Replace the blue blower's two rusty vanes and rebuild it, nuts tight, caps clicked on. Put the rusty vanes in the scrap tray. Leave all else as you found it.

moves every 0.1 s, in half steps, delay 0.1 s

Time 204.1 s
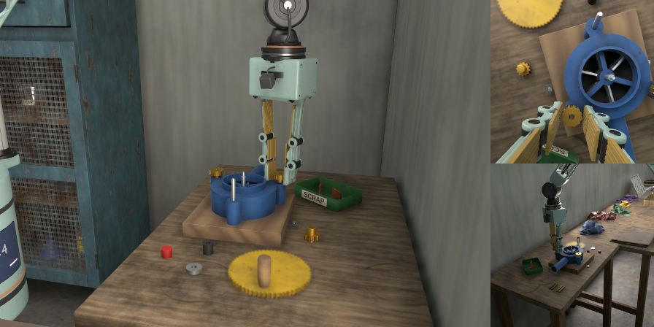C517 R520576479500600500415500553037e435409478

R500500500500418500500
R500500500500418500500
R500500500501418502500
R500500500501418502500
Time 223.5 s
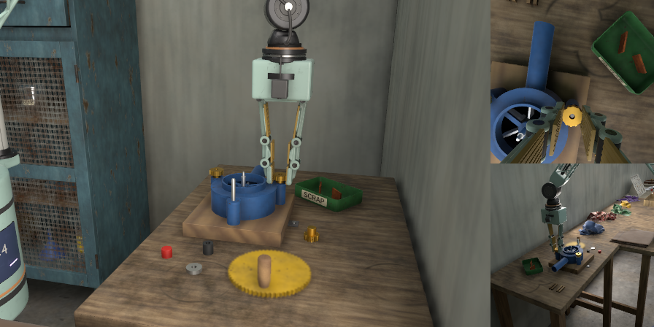C517 R520576479500600500596500472028e436409478

R500500500500582500500
R500500500500582500500
R500500500500582500500
R500500500500582500500
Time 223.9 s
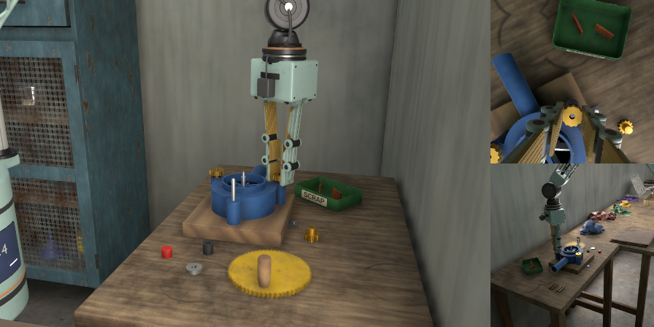C517 R520576479500600500562500421028e436409478

R502500499500582500500
R502500499500582500500
R502500499500582500500
R502500499500582500500
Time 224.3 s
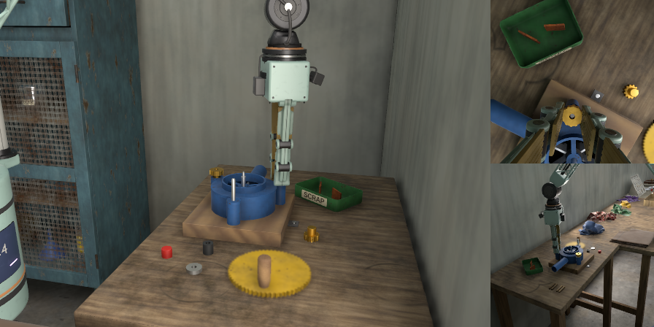C517 R520576479500600500504500400028e436409478

R502500499500582500500
R502500499500582500500
R502500499500582500500
R502500499500582500500
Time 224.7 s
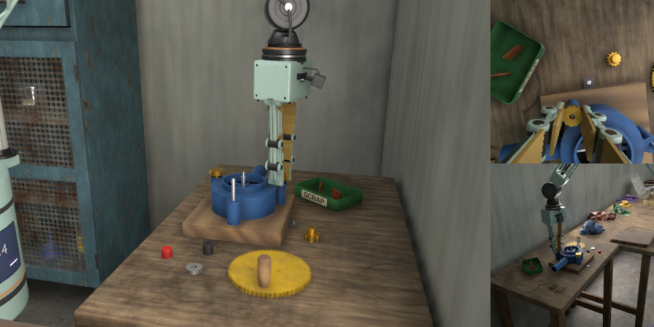C517 R520576479500600500445500416028e436409478

R502502499500582500500
R502502499499584498500
R500502500499584498500
R500502500500582500500
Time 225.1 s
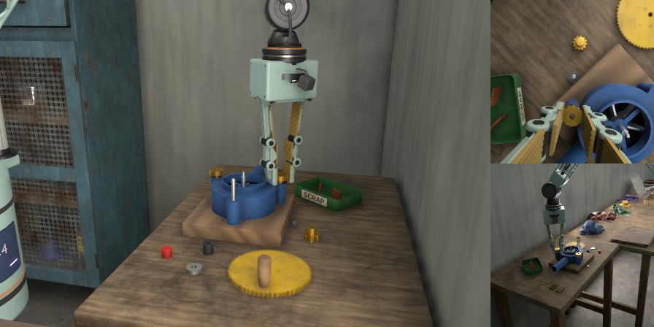C517 R520576479500600500406500465028e436409478

R500502500500582500500
R500502500499584498500
R500500500499584498500
R500502500499584498500
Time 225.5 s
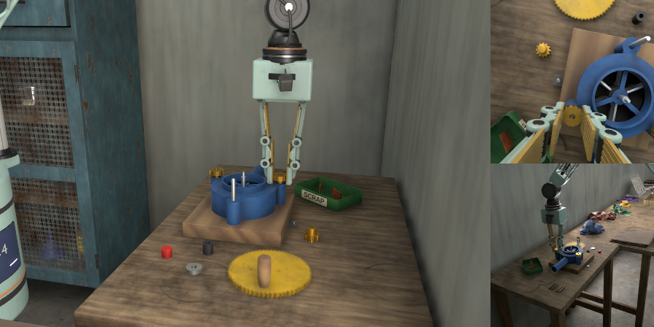C517 R520576479500600500403500525028e436409478

R500502500499580498500
R500502500499574498500
R502502499500560500500
R502502499500532500500
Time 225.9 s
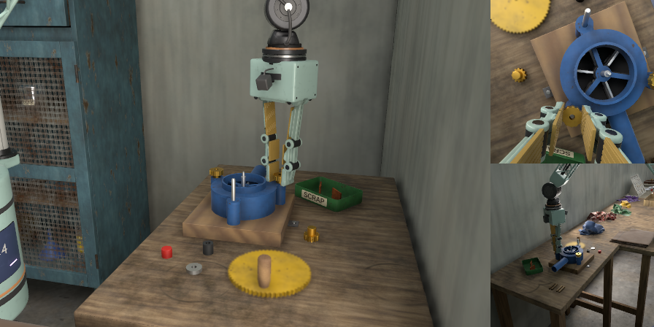C517 R520576479500600500431499573029e436409478

R503502501499510498500
hold
hold
R502502499499524498500
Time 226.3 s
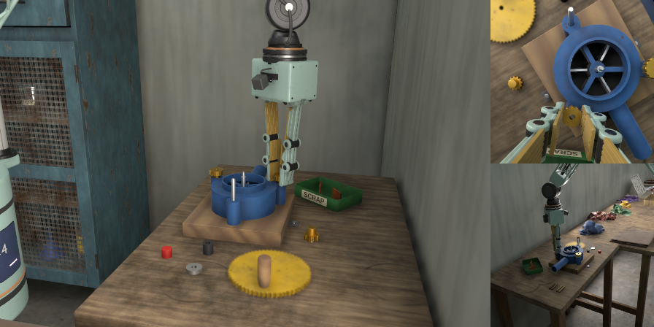C517 R520576479499600500438499579028e436409478

R502502499499546498500
R502502499499534498500
R503502501500514500500
hold
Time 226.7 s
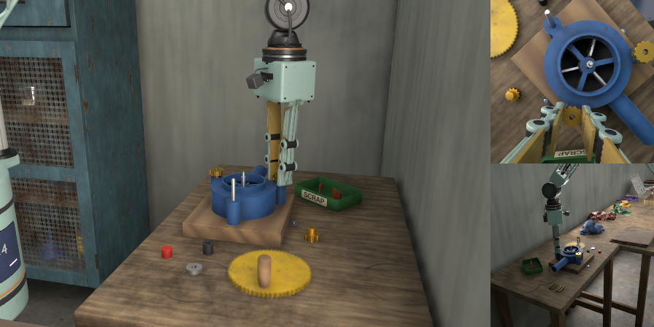C517 R520576479500600500456499590028e436409478

hold
R502502499499504498510
R502502499499504498509
hold
hold
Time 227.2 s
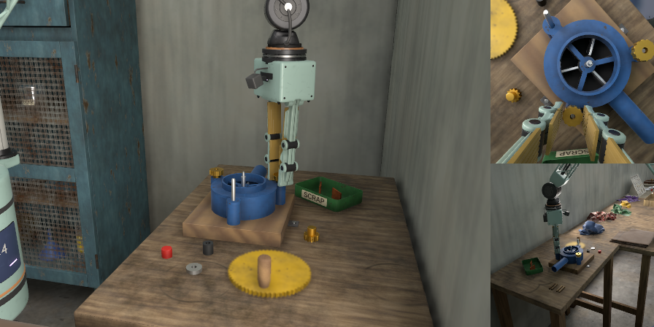C517 R520576479500600500457500590038e436409478

hold
hold
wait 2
R501482502500498500500
R501462497500496500500
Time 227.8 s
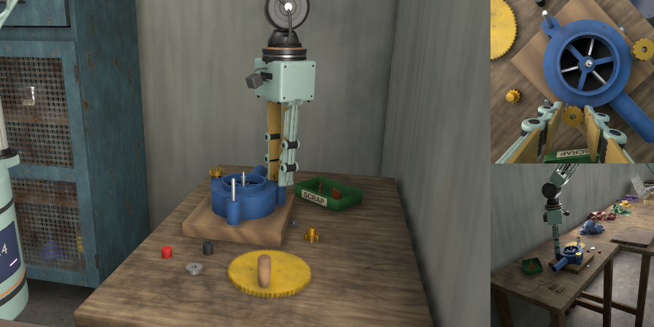C517 R520576479500600500458500591037e436409478

R507454483500490500500
R519464462500482500500
R532484437500476500500
R539506420500472500500
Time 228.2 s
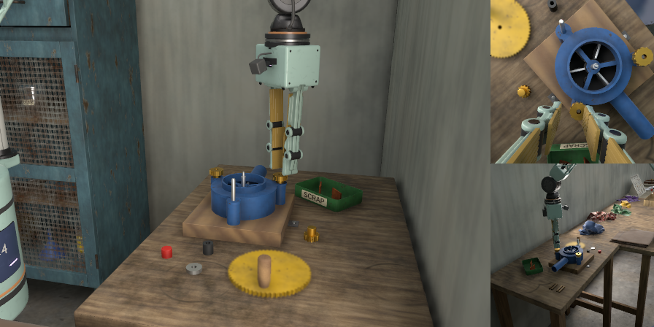C517 R522568475500600500451500587037e433407476

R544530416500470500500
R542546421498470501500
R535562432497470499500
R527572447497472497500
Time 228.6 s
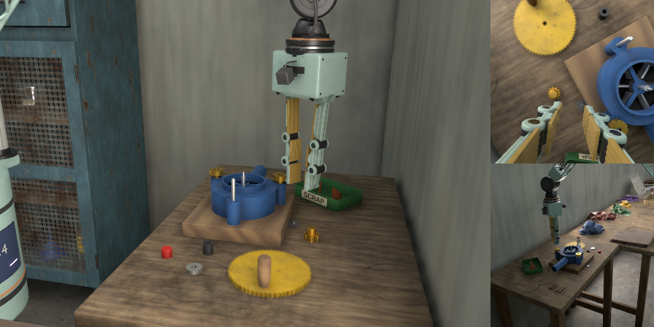C517 R531573458499600501433499575037e441413467

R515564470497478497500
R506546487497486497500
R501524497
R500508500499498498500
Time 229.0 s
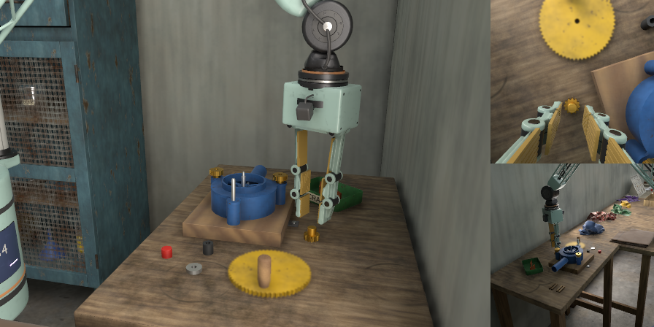C517 R535586450499600501422499563037e449421462

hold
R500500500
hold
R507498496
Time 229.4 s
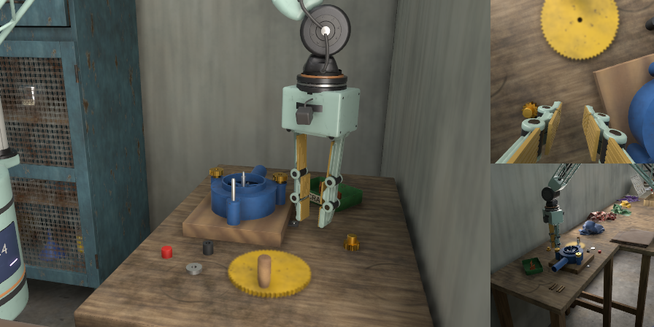C517 R535587450500600500422500562037e449422462

R523492488
R543490478
R561490468
R565496466
